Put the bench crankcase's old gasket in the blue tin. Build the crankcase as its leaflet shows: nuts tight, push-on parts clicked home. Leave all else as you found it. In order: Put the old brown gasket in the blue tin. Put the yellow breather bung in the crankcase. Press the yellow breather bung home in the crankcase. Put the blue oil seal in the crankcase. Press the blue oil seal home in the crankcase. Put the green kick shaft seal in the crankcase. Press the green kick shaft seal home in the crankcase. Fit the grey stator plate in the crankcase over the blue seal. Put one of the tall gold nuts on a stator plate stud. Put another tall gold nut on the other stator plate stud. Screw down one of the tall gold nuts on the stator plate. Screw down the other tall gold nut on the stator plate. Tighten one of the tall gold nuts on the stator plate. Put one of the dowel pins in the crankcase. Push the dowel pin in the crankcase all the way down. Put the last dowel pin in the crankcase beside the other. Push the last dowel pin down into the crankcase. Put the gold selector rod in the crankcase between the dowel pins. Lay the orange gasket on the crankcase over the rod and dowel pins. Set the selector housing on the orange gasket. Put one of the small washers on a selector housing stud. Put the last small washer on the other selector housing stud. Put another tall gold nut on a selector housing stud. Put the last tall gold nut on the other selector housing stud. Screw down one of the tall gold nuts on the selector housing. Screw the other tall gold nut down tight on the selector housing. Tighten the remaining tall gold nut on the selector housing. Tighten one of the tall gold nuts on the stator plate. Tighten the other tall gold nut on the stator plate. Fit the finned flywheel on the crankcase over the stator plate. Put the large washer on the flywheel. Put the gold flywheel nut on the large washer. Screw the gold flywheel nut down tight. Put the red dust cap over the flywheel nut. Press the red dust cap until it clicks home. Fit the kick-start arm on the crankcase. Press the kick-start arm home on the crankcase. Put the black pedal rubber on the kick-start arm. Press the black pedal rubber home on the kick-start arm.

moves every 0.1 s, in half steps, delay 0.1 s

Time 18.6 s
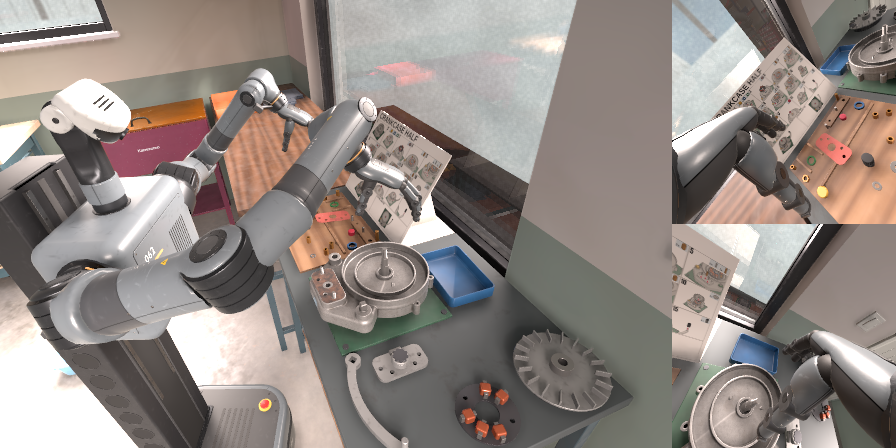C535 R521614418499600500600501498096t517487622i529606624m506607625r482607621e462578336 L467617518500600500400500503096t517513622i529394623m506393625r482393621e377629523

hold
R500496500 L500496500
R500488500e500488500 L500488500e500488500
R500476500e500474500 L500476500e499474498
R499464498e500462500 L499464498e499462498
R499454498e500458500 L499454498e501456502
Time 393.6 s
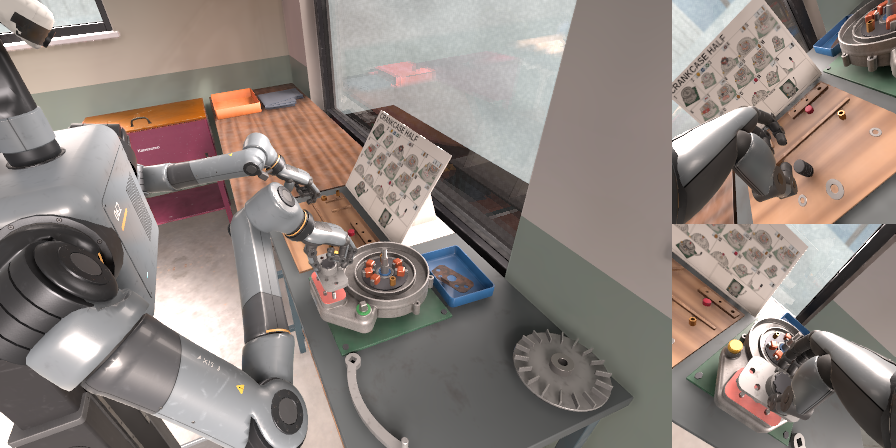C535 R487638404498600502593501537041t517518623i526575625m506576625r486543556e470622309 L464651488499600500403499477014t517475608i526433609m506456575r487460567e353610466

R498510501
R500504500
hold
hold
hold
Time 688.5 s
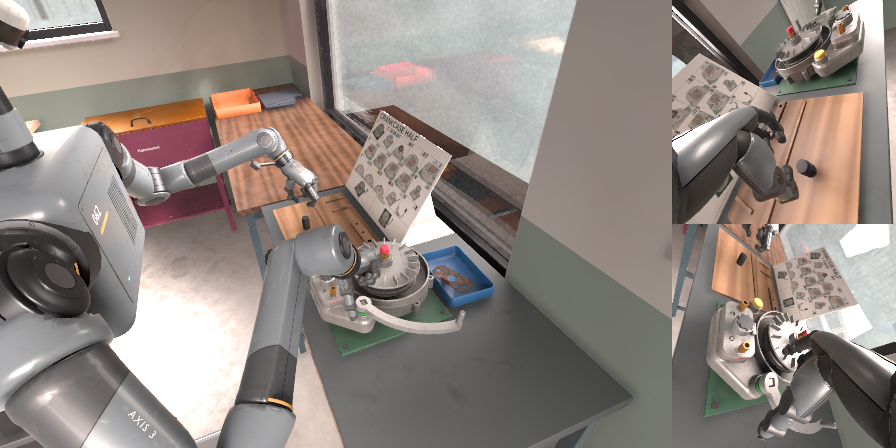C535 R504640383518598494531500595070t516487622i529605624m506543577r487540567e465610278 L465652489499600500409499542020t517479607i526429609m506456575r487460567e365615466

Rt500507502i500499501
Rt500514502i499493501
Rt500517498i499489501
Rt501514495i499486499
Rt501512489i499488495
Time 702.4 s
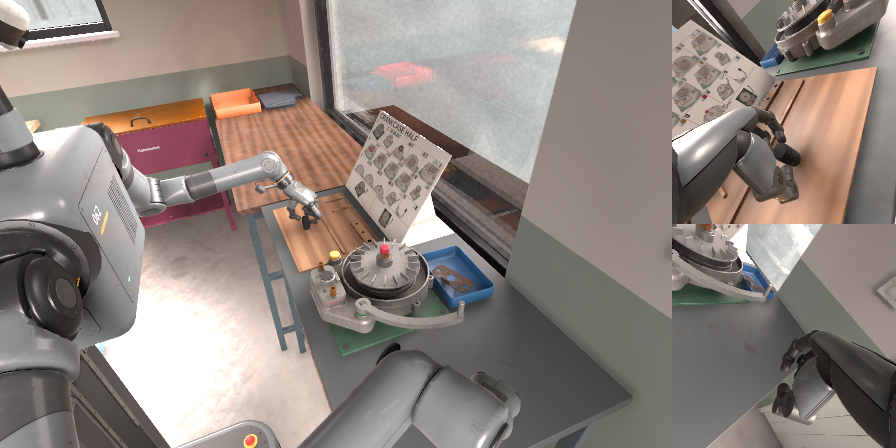C535 R542644317500600499569501572007t517530607i525563609m506544575r487541566e451593251 L465670490499600500404499529020t517479607i526429609m506456575r487460567e364620461

hold
Lt500495500i500504500
hold
Li500504500
Li500504500
Lt500499500i500504500
Lt500498500i500504500
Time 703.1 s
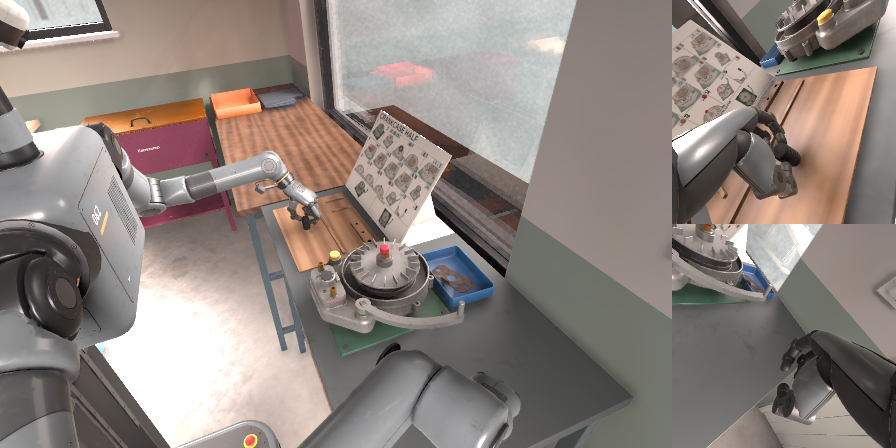C535 R542644317500600499569501572007t517530607i525563609m506544575r487541566e451593251 L465670490499600500404499529012t517474607i526434609m506456575r487460567e364620461

Lt500497500i500504500
Lt500497500i500505500
Lt500500499i500501500
Lt501498499i500502498m500500497r500500497
hold
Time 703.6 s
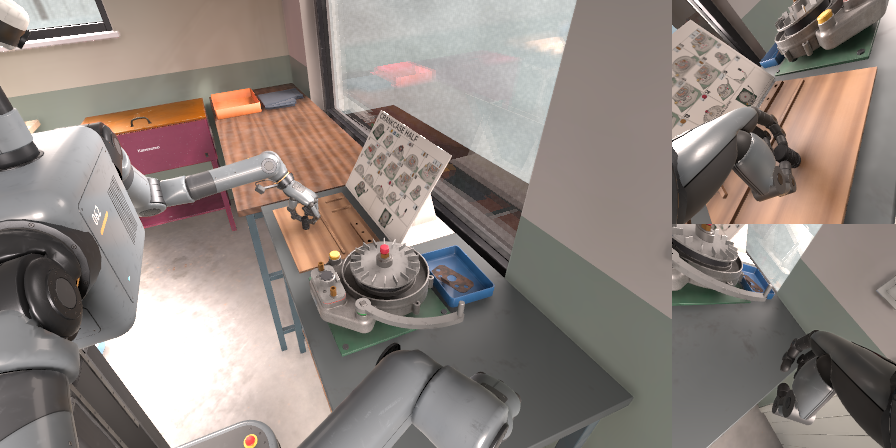C535 R542644317500600499569501572007t517530607i525563609m506544575r487541566e451593251 L465670490499600500404499529009t517473607i525438609m506456575r487460567e364620461

Lt501496499i500504498m500500497r500500497
Lm500500497r500500497
Lt500497499m500500497r500500497
Lm500500497
L500492500m500500497r500500497
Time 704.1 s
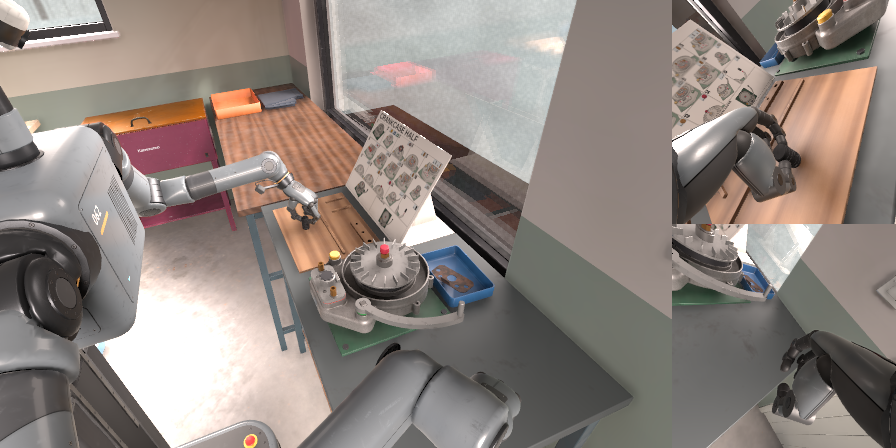C535 R542644317500600499569501572007t517530607i525563609m506544575r487541566e451593251 L465670490499600500404499529008t517472607i525438608m506456569r487460561e364620461

L501480497
L509468488m500500497r500499498
L521460473
L534458456
R500500500 L547460438e529512494
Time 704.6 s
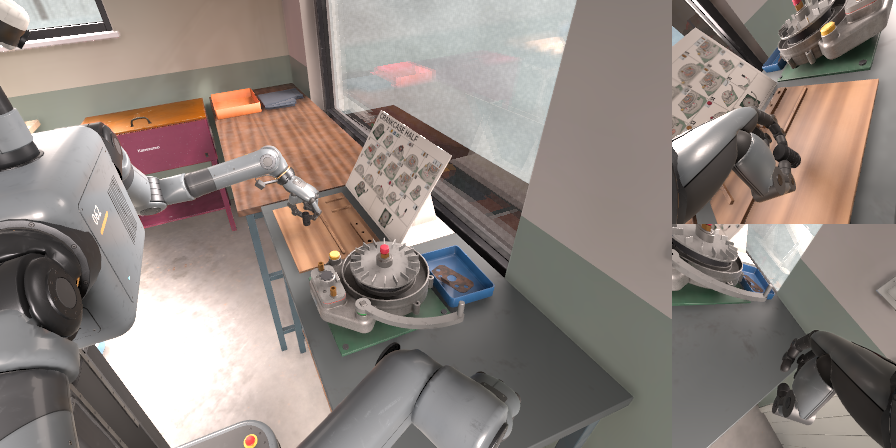C535 R542644317500600499569501572007t517530607i525563609m506544575r487541566e451593251 L468662486499600500404499529008t517472607i525438608m506456566r487459559e365619461

L557462428
L558462422499500498500
L558460422
L560460421497500499500
L561460423
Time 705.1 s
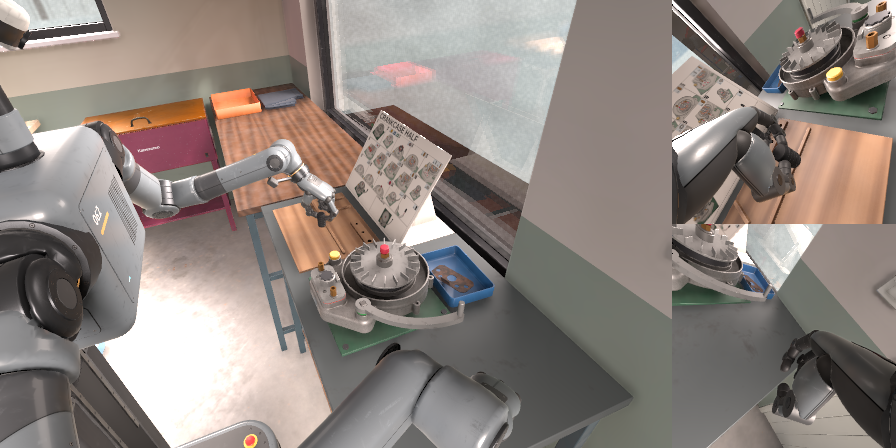C535 R542644317500600499569501572007t517530607i525563609m506544575r487541566e451593251 L484652466500600500404500529008t517472607i525438608m506456565r487459559e377622460

L560460421
L560460421499500498500
L560460421
L558462422
L558462422e573496474
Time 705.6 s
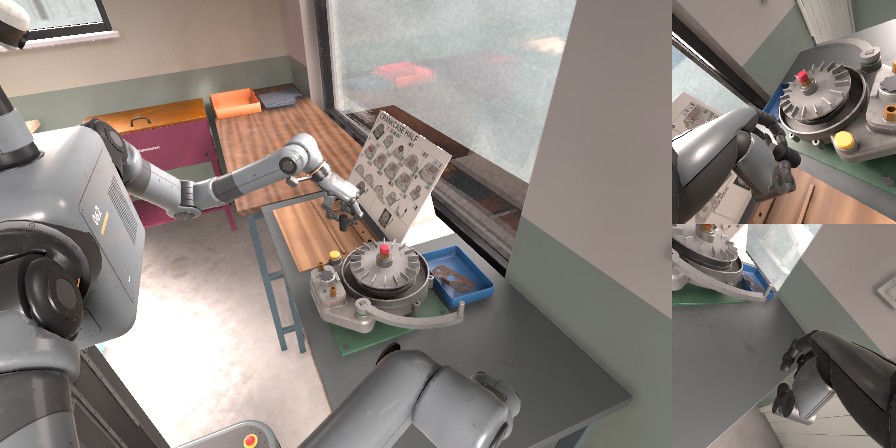C535 R542644317500600499569501572007t517530607i525563609m506544575r487541566e451593251 L500640444500600499404500529008t517472607i525438608m506456565r487459559e396622457

L560460421499500498500
L560462421
L561466420
L561476420499500498500
L562486417
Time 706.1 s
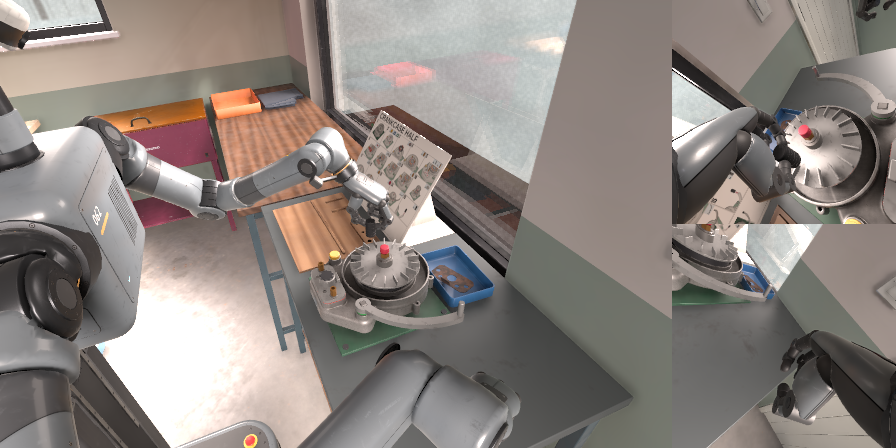C535 R542644317500600499569501572007t517530607i525563609m506544575r487541566e451593251 L517631422501600499404501529008t517472607i525438608m506456565r487459559e416618448

L564494416
L564500416497500499500
L564502414e559464459
L564502414499502498500e560448475
L563500415e560434482
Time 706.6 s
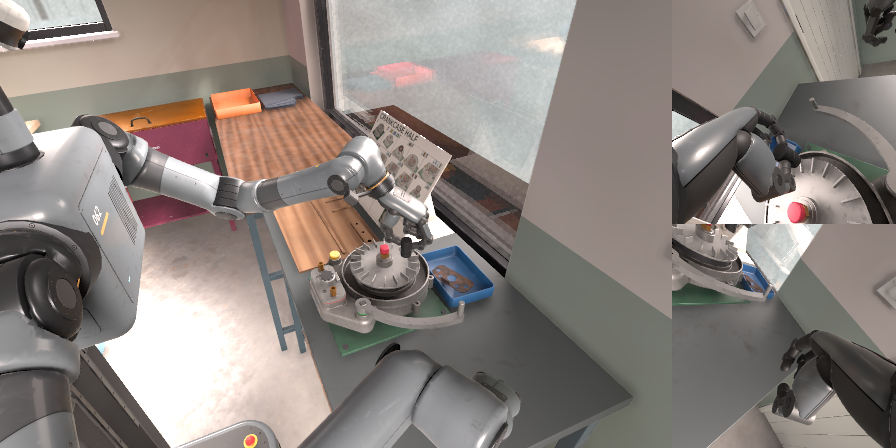C535 R542644317500600499569501572007t517530607i525563609m506544575r487541566e451593251 L535630399500600498404501529008t517472607i525438608m506456565r487459559e434608437

L562500417498500497500e558428476
L559502424e553432460
L553502430
L544502442
L530508458
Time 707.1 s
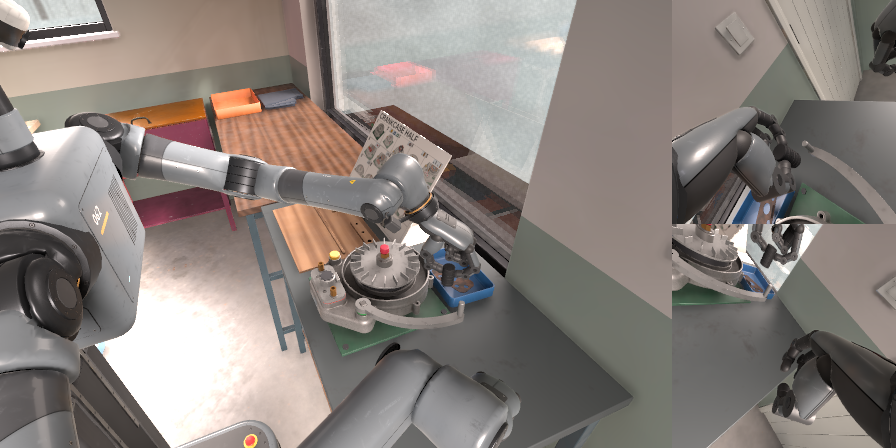C535 R542644317500600499569501572007t517530607i525563609m506544575r487541566e451593251 L551630378501600498404502530008t517471607i525438608m506456565r487459559e447591424

L516516476
L506518491
L503514501
L501510502
L500504500
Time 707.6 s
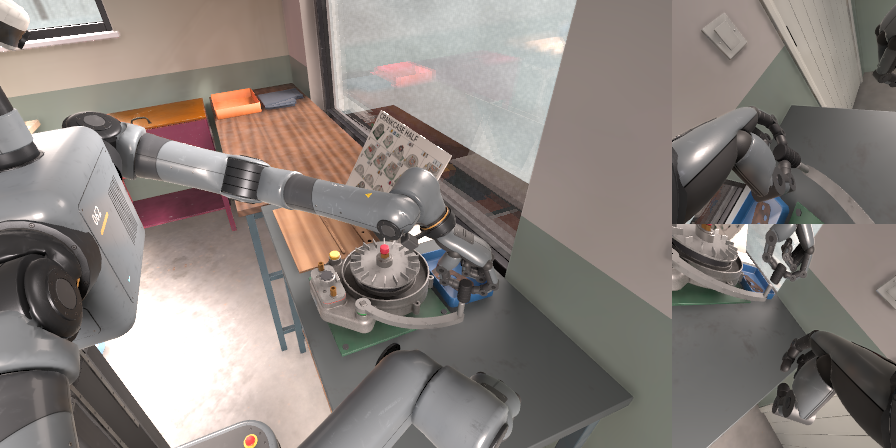C535 R542644317500600499569501572007t517530607i525563609m506544575r487541566e451593251 L555634373502600498404503529008t517471607i525438608m506456565r487459559e448590418

hold
hold
hold
L498502501
L499508503500498500500
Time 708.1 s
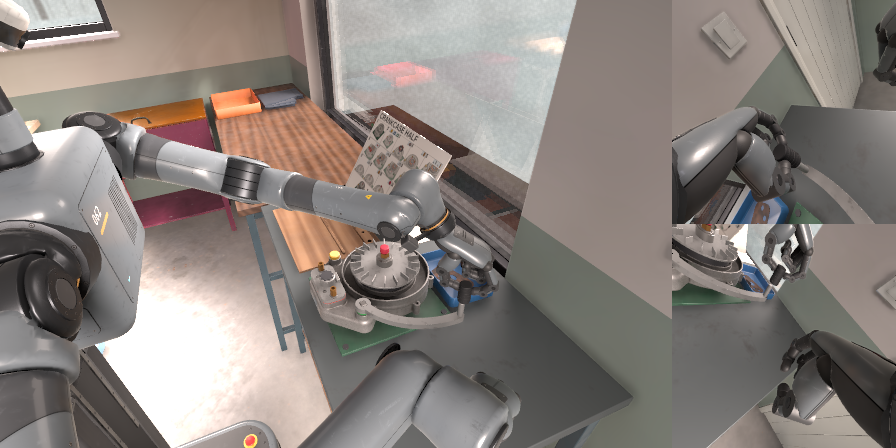C535 R542644317500600499569501572007t517530607i525563609m506544575r487541566e451593251 L555634373502600498404503529008t517471607i525438608m506456565r487459559e448590418

L501510502
L500510500501498502500
L500506500
L498506501500500500500
L498508501
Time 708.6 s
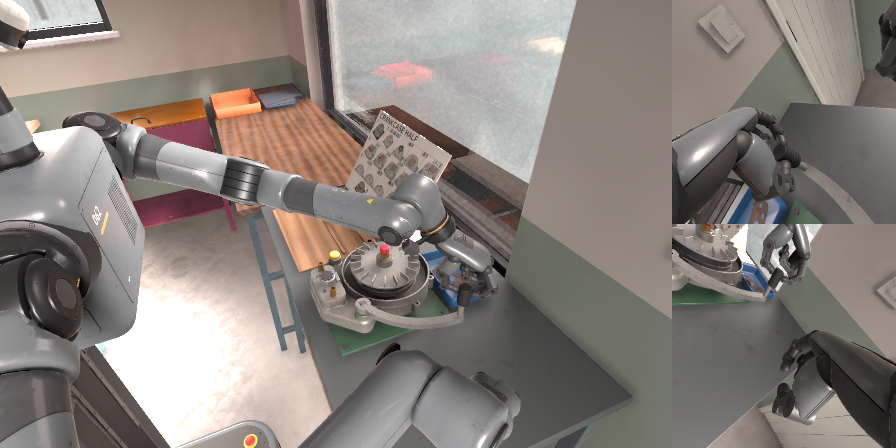C535 R542644317500600499569501572007t517530607i525563609m506544575r487541566e451593251 L555636373502600498404502528008t517471607i525438608m506456565r487459559e448590418

L499512503
L500512500
L501510497
L500510500
L500510500
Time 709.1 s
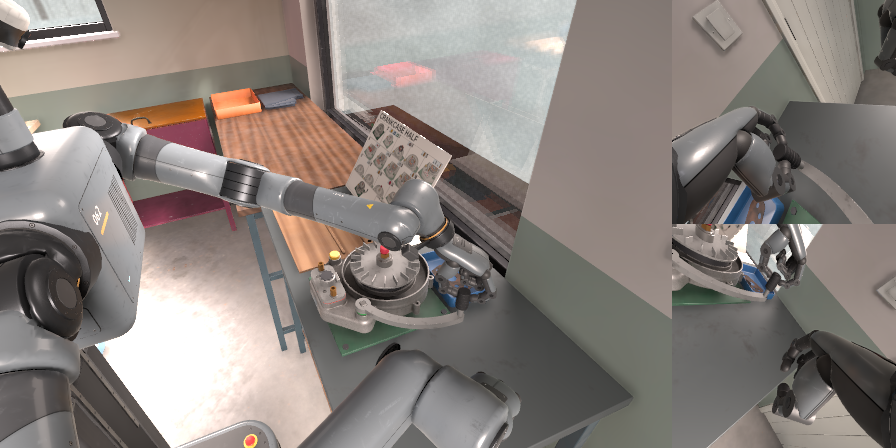C535 R542644317500600499569501572007t517530607i525563609m506544575r487541566e451593251 L555639374502600498404502528008t517471607i525438609m506456565r487459559e448591417

L500510500
L500510500
L500510500e502498503
L500510500e503494505
L500510500e502494503
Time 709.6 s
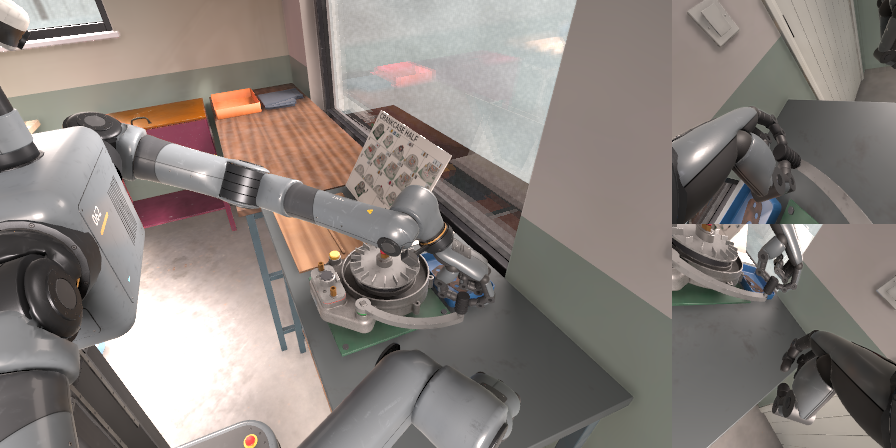C535 R542644317500600499569501572007t517530607i525563609m506544575r487541566e451593251 L555642374502600498404502528008t517471607i525438609m506456565r487459559e448591417

L500510500e500498500
L500512500e501502497
hold
hold
L500500500
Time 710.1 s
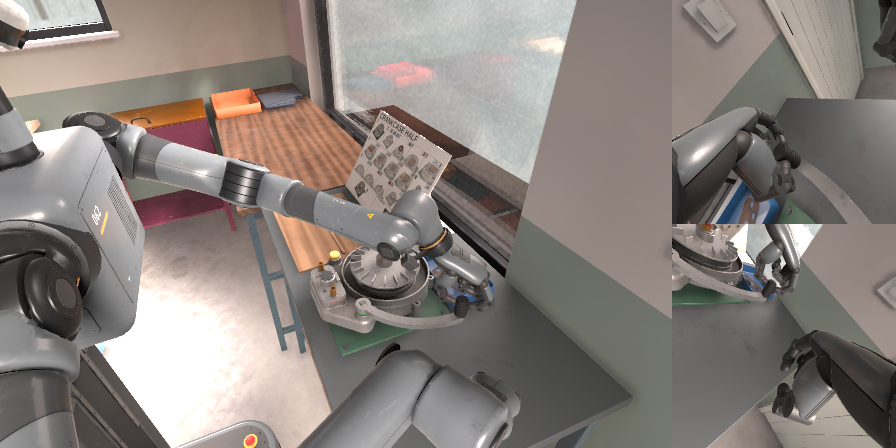C535 R542644317500600499569501572007t517530607i525563609m506544575r487541566e451593251 L555644374502600498404502528008t517472607i525438609m506456565r487459559e448591417

hold
Lm500499500r500499499
Lt501499500i500502500
Lt500501500i500499500m500501500r500501500
Lm500501500r500501501
Lt500502500i500498500
Lt500503500i500498500
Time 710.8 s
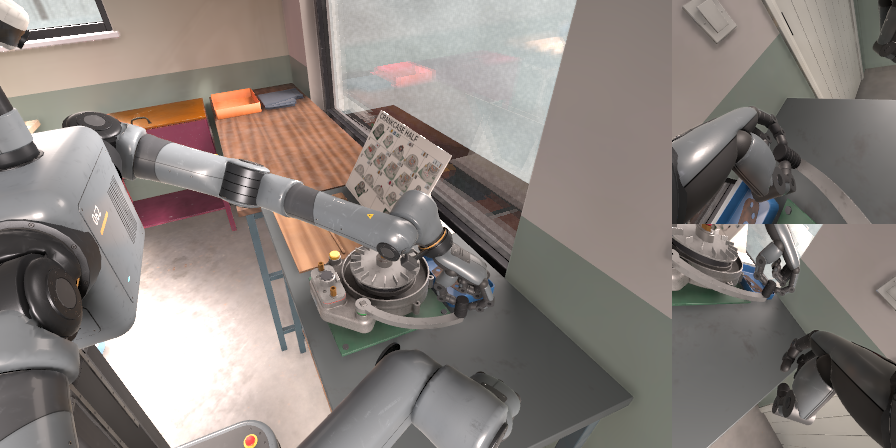C535 R542644317500600499569501572007t517530607i525563609m506544575r487541566e451593251 L555644374502600498404502528009t517473607i525436609m506457565r487459559e448591417

Lt500503500i500497500
hold
Li500498500m500500504r500501503
Li500498500m500500506r500501505
Lm500500506r500501506
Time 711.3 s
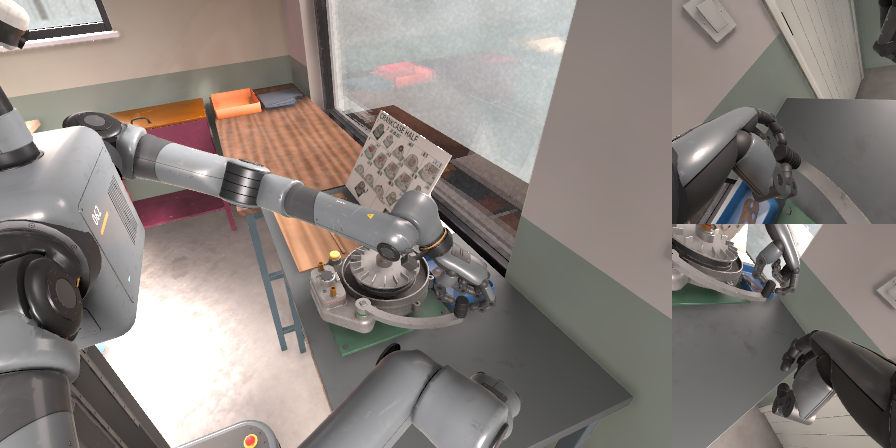C535 R542644317500600499569501572007t517530607i525563609m506544575r487541566e451593251 L555644373502600498404502528014t517476607i526433609m506457567r487459560e448591417

Lm500499506r500500505
hold
L500492500
L500482500
L500476500
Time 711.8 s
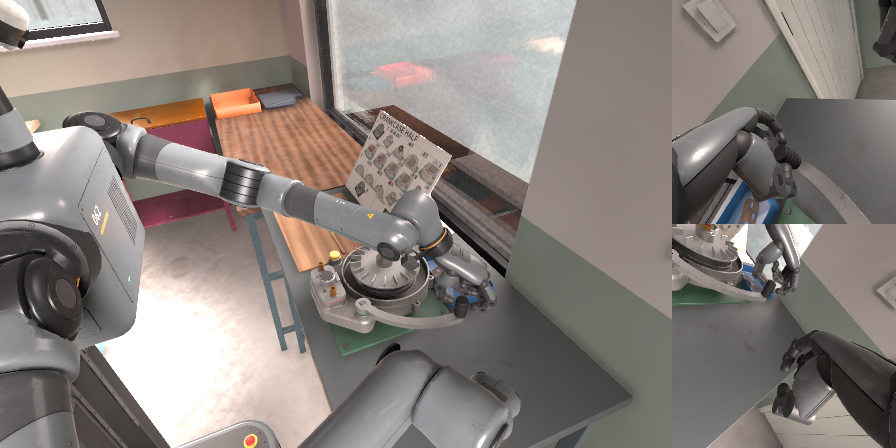C535 R542644317500600499569501572007t517530607i525563609m506544575r487541566e451593251 L555643373502600498404502528015t517476607i526432609m506456574r487460566e448591417

L498474501
L499480503
hold
hold
Li500501500
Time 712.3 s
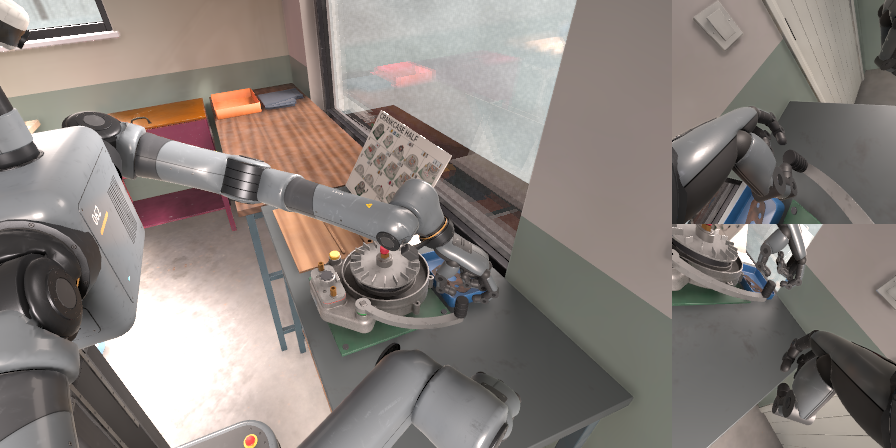C535 R542644317500600499569501572007t517530607i525563609m506544575r487541566e451593251 L555639374502600498404502528015t517476607i526432609m506456574r487460566e448590419

L499500498t501495500i500505500
hold
Li499505500
L500500500t500498500i500505500
Lt500499500i500505500
Lt500498500i500505500
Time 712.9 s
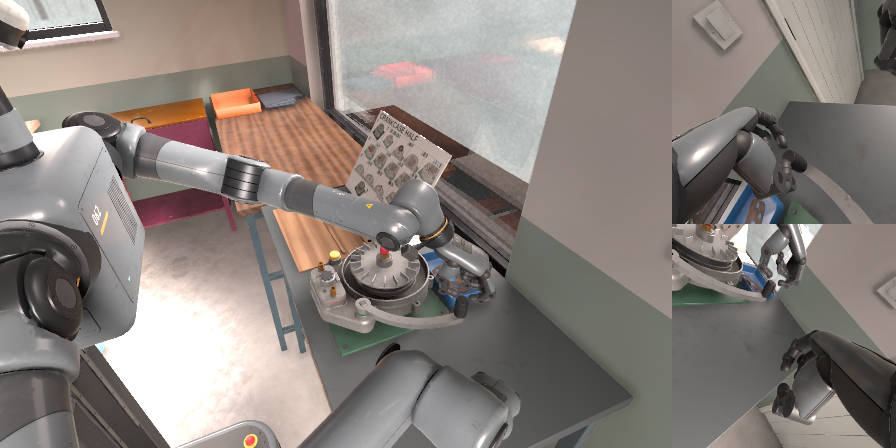C535 R542644317500600499569501572007t517530607i525563609m506544575r487541566e451593251 L555639374502600498404502528006t518471607i525440609m506456574r487460566e448590418

Lt500497500i500505500
Lt500497500
Lt500496500
Lt500496500
L500502500t500496500
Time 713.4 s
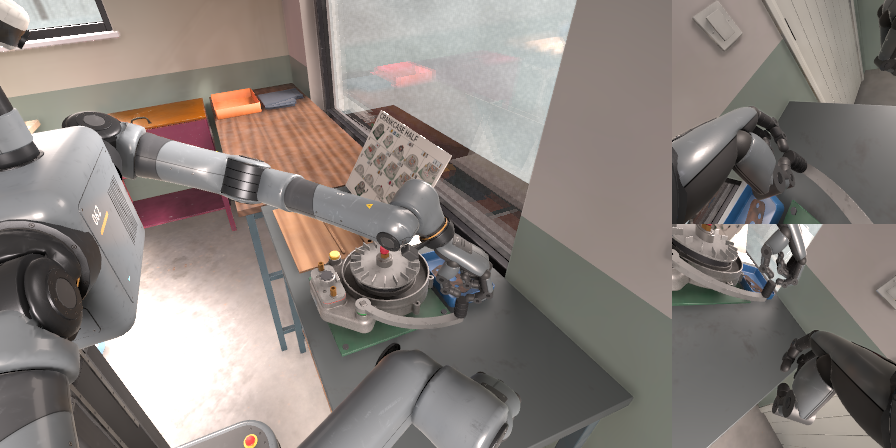C535 R542644317500600499569501572007t517530607i525563609m506544575r487541566e451593251 L555639373502600498404502528000t518466608i525445609m506456574r487460566e448590418

L500506500t500499499i500501499
L500510500t500496498i499505497m500500498r500500498
L500514500t500499499i500501499m500500501r500500501
L500514500t499499501i500498501r500500501
L498518501
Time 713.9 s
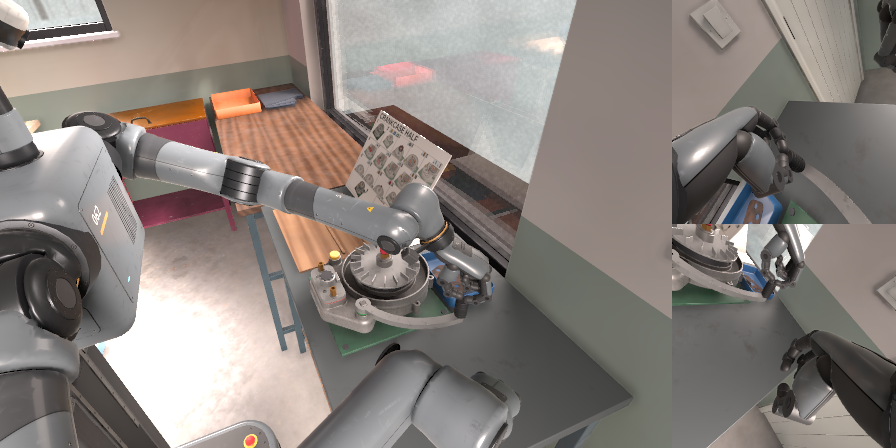C535 R542644317500600499569501572007t517530607i525563609m506544575r487541566e451593251 L555641373502600498404502528000t518462605i525447607m506456575r487460566e448590417

L501522502
L501528502t499502503i500496502
L501534502t500503503i500498502
L503538501503500505500t500500501i500501500m500500498r500500499
L503540501t501497500i500504499m500500497r500500497
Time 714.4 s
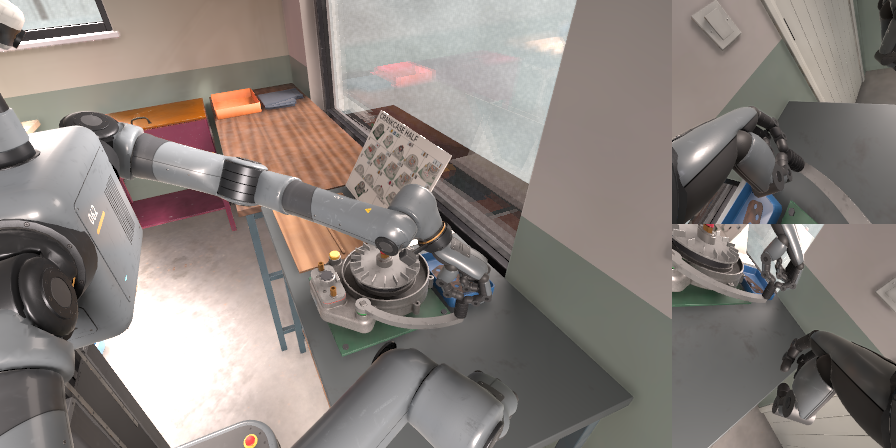C535 R541643317500600499569501572007t517530607i525563609m506544575r487541566e451593251 L555641373502600498404503529000t518461605i525446606m506456575r487460567e448590416

L502542499503498505500t501493499i499507498
L503546501503498505500t501492498i499508497m500500497r500500497
L501550502m500500497r500500497
R509506499 L500552500m500500497r500500497
L500554500m500500497r500500497
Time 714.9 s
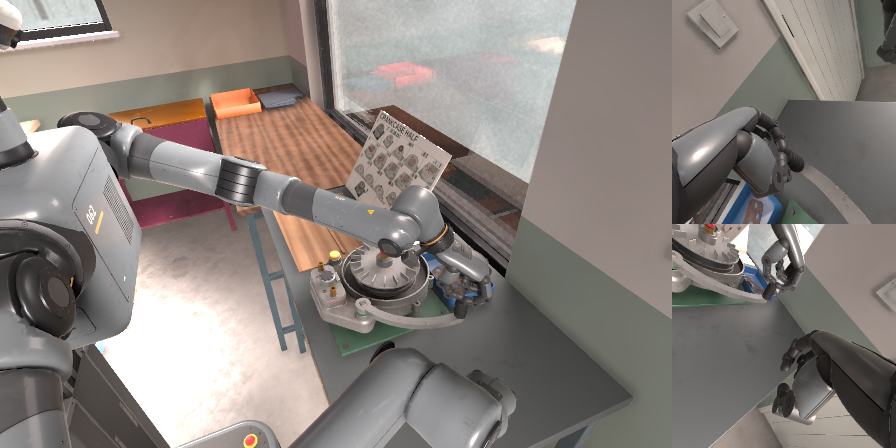C535 R541643317500600499569500572007t517530607i525563609m506544575r487541566e451593251 L555641373502600499404502528000t517461603i524448604m506456570r487460562e449589414

L501554502t502491499m500500497r500500497
L499550503t502490498i499508497m500500497
L501548502t502489498i499509497m500500497r500499497
L501546502m500500497
Lt502488498m500500497
L500544500m500499498r500499499
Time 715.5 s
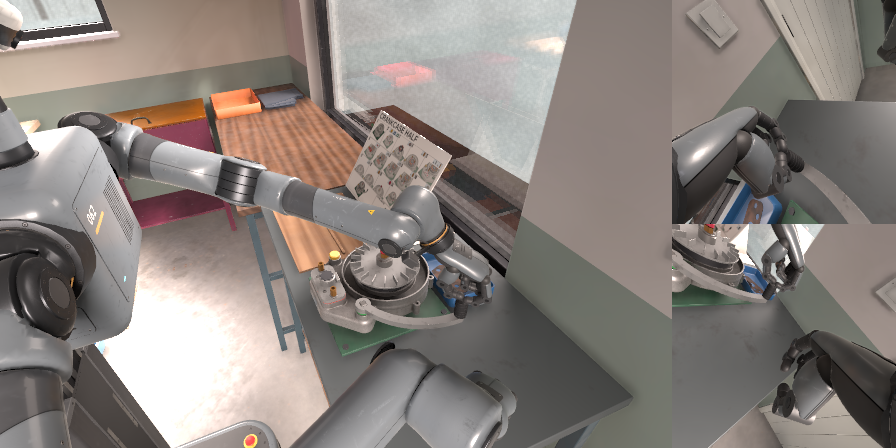C535 R541643317500600499569500572007t517530607i525563609m506544575r487541566e451593251 L555641373502600499404502528000t517461603i524449605m506456565r487459558e449589414

Lt502489498
Lr500499499
Lt502490498i499508497
Lt502491498
Li500507497
Lt502491499
hold
L500538500t501493500i499505499m500500501r500500501
L501526502t501500503i500498502m500501505r500501505
L501512502t500507504i501492504m500501508r500502508e501496513
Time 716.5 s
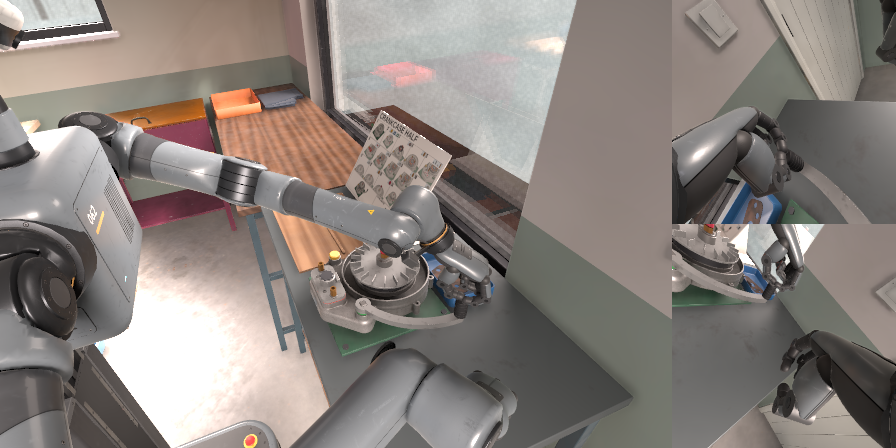C535 R541643317500600499569501572007t517530607i525563609m506544575r487541566e451593251 L555641373501600500404501528000t517459603i524449605m506455565r487458558e449589415

L503494501t500509504i501490504m500499507r500500507e504488518
L500482500t500511505m500500506r500500506
L498476501t500509504i501495502m500501504r500501504
L497480502t500503501m500501503r500501502
Lt500499500
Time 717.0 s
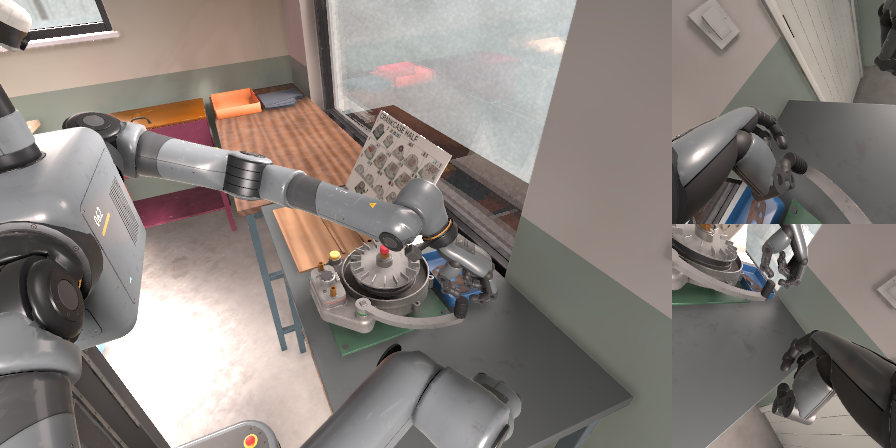C535 R542644316500600499569501572007t517530607i525563609m506544575r487541566e451593251 L555637373500600500404500528006t517471609i525439609m506456574r487460567e450587418

R501502502 L501500502t500498499
R503502501 L503502501
R500502500
hold
R496498500t500496500i501504500 L497498499t500503500i501496500
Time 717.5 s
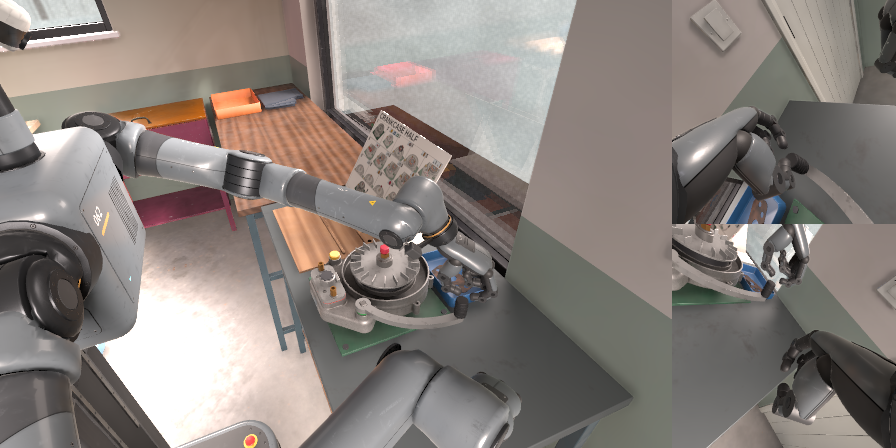C535 R542644317500600499569501572007t517530607i525563609m506544575r487541566e451593251 L555637373500600500404500528005t517469608i525439609m506456575r487459567e450587418

R492490498t500490500i501510500 L495488503t500509501i501491500
R485482495500502500500t500485501i501515501 L490480511t500514500i501486500
R480474494t500485508i501517508 L476480526500496500500t500516504i502483505
R475472494499500498500t499483513i501518515 L461484540500494500500t499517511i501482512
R478474495499500498500t500482514i501515513 L447484556500494500500t499517515i501482515
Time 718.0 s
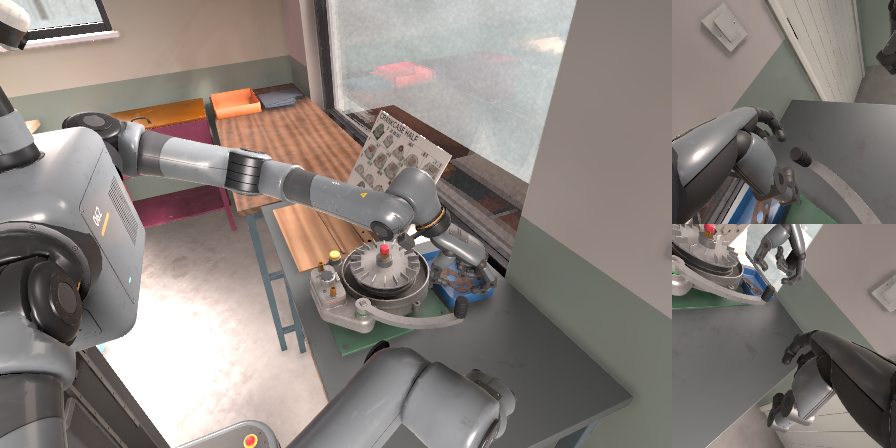C535 R538639315500600499570500571035t517512615i527584617m506544575r487541566e447590248 L550633378500600500403500526032t517486612i527419615m506456575r487459567e447590428

R486482497t500481509i502517508 L439484565500492500500t500519511i501486510
R492492498t500483502i501514501 L432484570500490500500t500517505i501487505
R494500499t500489499i501511499 L432484570501490502500t501514500i501490500e450518582
Rt500493498 L431484571501490502500i501491499
L431482571501492502500t500505499
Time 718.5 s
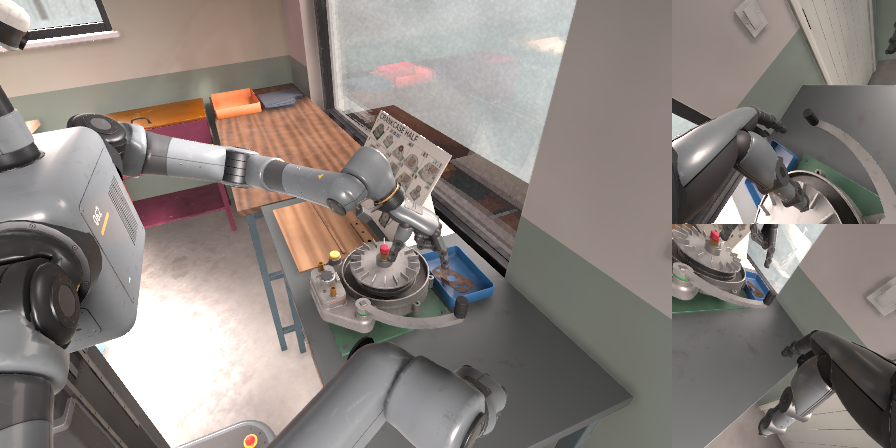C535 R535637315500600499570500571068t517489622i529603625m506544575r487541566e445588247 L532629397501600500401501517067t517510623i529398624m506456575r487459567e433597452

L429482572501492502500
L431482571501490502500
L431484571501490502500
L432484572501490502500
L431482571501490502500e428490551
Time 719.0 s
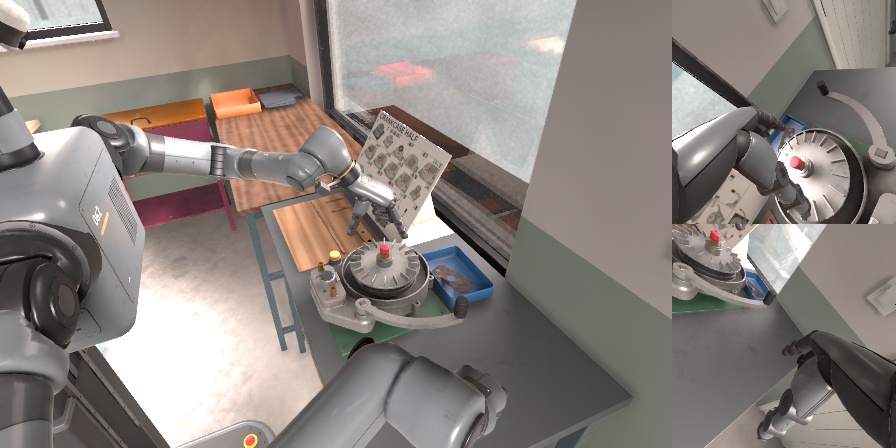C535 R535637314500600499570500571070t517487622i529604624m506544575r487541566e445588247 L512624416501600501400501508070t517513622i529395624m506456575r487459567e415599468

L432482570499490503500e427484549
L436484568499492503500
L442486562501492502500
L452490548501494502500
L464496536500496500500
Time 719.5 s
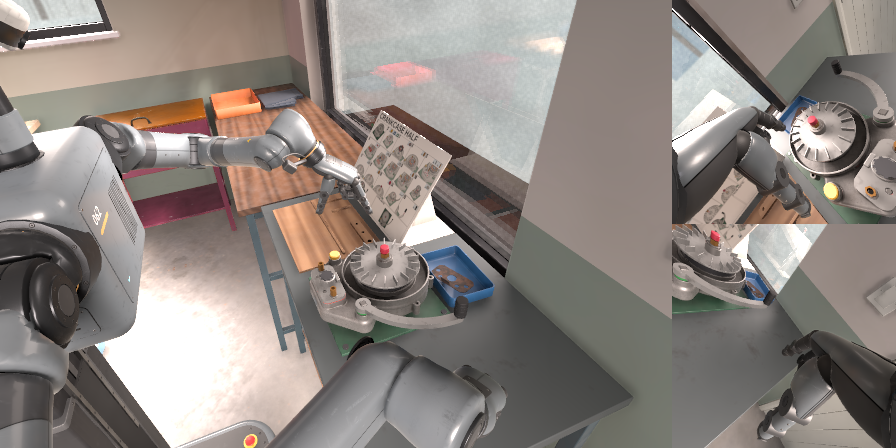C535 R535636315500600499570500571070t517487622i529604624m506544575r487541566e445588247 L495620433500600501400500500071t517513622i529395624m506456575r487459567e396596478

L479506523
L490514513501498502500
L497514507
L499512503
L500506500
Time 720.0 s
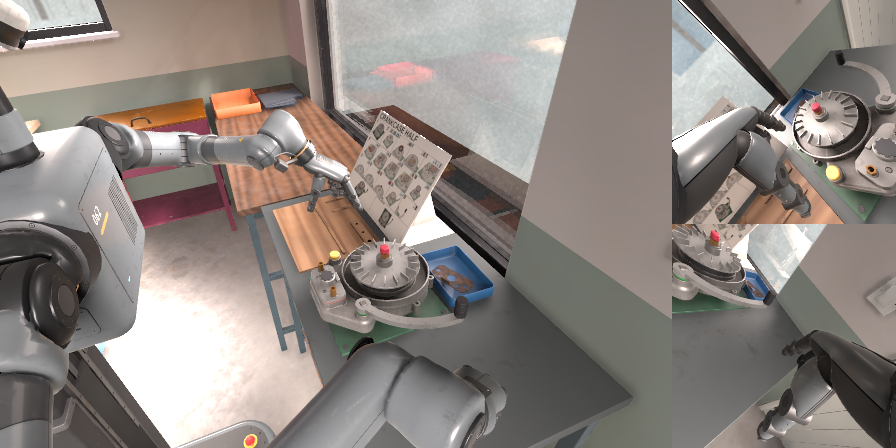C535 R536637315500600499570501571070t517487622i529604624m506544575r487541566e445588247 L492622436500600501400500499071t517513622i529395624m506456575r487459567e391595479

hold
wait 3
R502500499
hold
hold
hold
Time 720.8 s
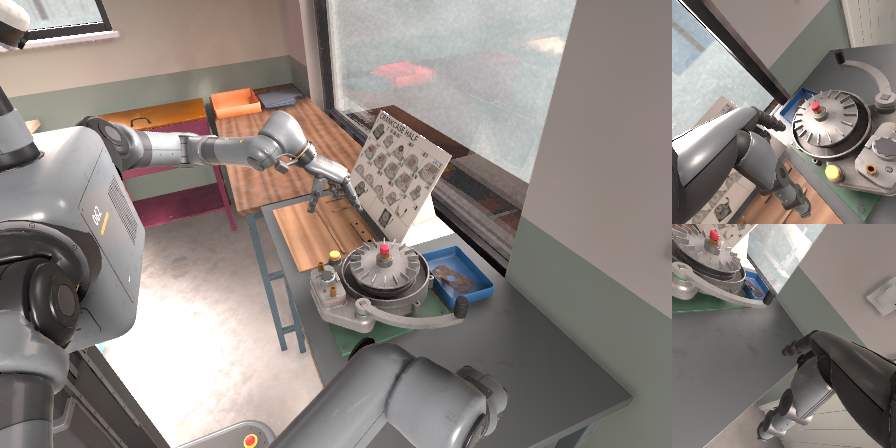C535 R536637314500600499570501571070t517487622i529604624m506544575r487541566e445588247 L492622436500600501400500499071t517513622i529395624m506456575r487459567e391596479

hold
hold
hold
hold
hold
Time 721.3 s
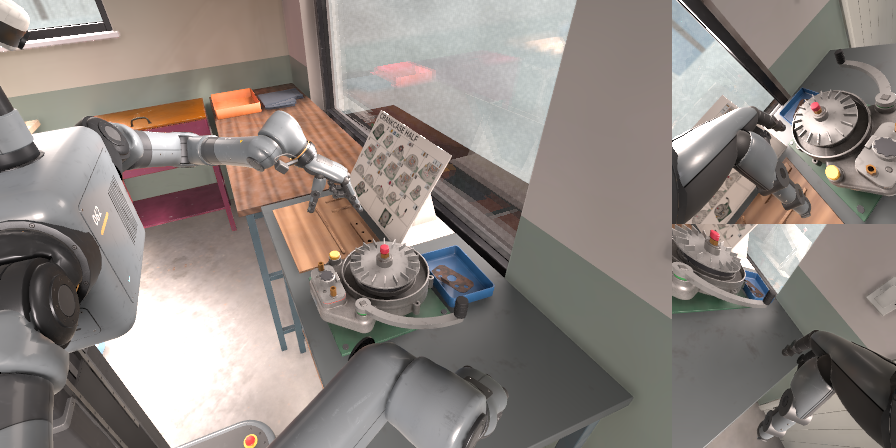C535 R536637314500600499570500571070t517487622i529604624m506544575r487541566e445588247 L492622436500600501400500499071t517513622i529395624m506456575r487459567e391596479

hold
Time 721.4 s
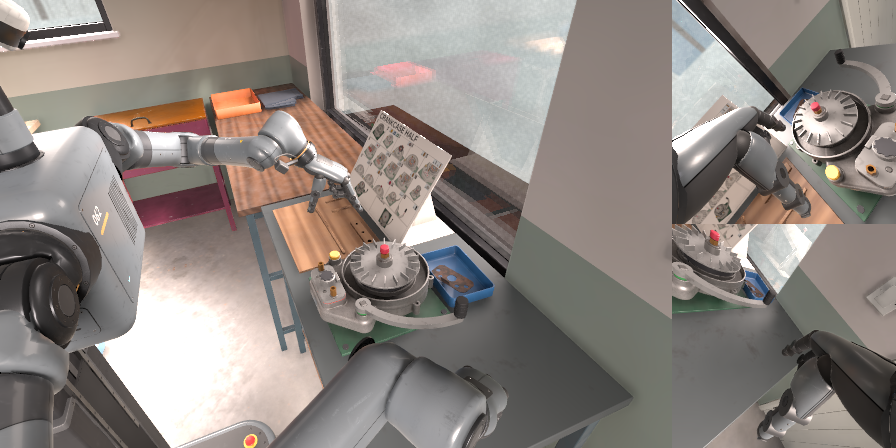C535 R536637314500600499570500571070t517487622i529604624m506544575r487541566e445588247 L492622436500600501400500499071t517513622i529395624m506456575r487459567e391596479

hold
hold
hold
hold
hold
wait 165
done
